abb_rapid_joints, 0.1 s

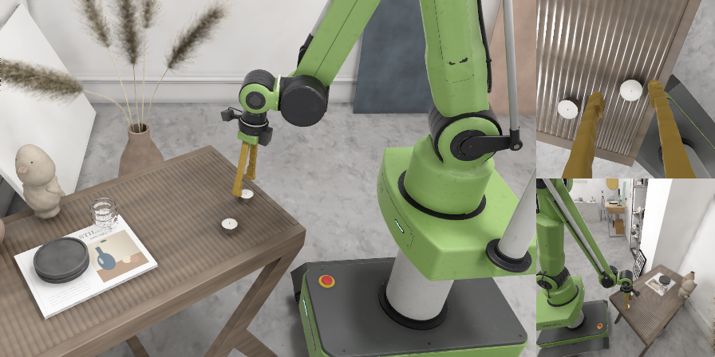R joints 14 22 159 1 84 -164, 499 -115 57, 8 -1 -100, -51 -86 -3, 64. Torso joints 8. Camera 616 851 830, -14 -78 -61, -99 13 7
MoveAbsJ [14.4,21.7,159.1,0.6,84.4,-163.6], vmax, fine, tool0;
g_MoveTo 64.0;
Set_torso [7.8];

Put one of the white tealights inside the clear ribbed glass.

MoveAbsJ [15.1,23.5,161.8,0.7,84.4,-164.2], vmax, fine, tool0;
